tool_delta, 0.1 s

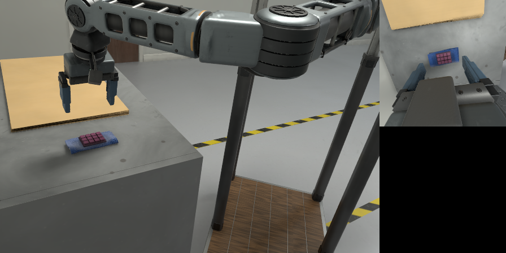R -212 326 668, -14 97 22, 84 0 54, 94. Camera 444, 4 49 87, 100 -9 0

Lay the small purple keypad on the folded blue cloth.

done
